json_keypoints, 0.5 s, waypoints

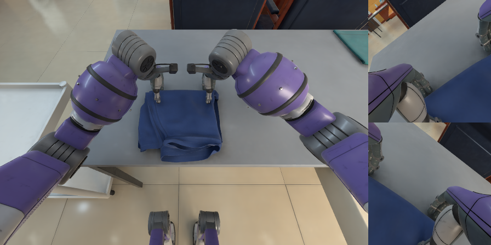R 537 -83 783, -16 0 -99, 99 1 -16, 58, tips 15 10 124, 21 84 126, 4 81 126, -12 82 122. L 537 90 782, -16 0 -99, -99 0 16, 53, tips 15 -13 124, 21 -80 125, 4 -81 125, -12 -84 122. Base. Head 0 60. Camera 179 0 1191, 50 0 -87, 0 -100 0
{"right": {"points": [555.8, -82.5, 901.4, 498.5, -82.9, 789.1, 575.1, -82.5, 776.8], "thumb": [14.6, 9.7, 124.3], "index": [20.7, 83.6, 125.6], "middle": [4.1, 81.2, 125.6], "ring": [-12.2, 81.8, 121.6]}, "left": {"points": [555.9, 90.6, 900.7, 500.5, 90.1, 788.2, 572.6, 90.4, 776.4], "thumb": [15.1, -12.6, 124.1], "index": [20.8, -79.9, 125.1], "middle": [3.8, -81.4, 125.1], "ring": [-12.3, -84.2, 121.8]}, "base": [0.0, 0.0, 0.000], "head": [-0.001, 1.049]}

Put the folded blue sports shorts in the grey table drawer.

{"right": {"points": [548.7, -83.0, 899.6, 499.6, -83.4, 785.9, 559.8, -83.0, 776.3], "thumb": [15.5, 17.3, 124.3], "index": [20.7, 74.1, 125.6], "middle": [4.1, 70.3, 125.6], "ring": [-12.2, 72.1, 121.7]}, "left": {"points": [548.0, 90.5, 899.6, 501.1, 90.0, 785.5, 557.9, 90.3, 776.6], "thumb": [15.0, -20.0, 124.1], "index": [20.7, -71.2, 125.1], "middle": [3.8, -71.6, 125.1], "ring": [-12.3, -74.5, 121.8]}, "base": [-0.1, -0.2, 0.000], "head": [-0.001, 1.047]}
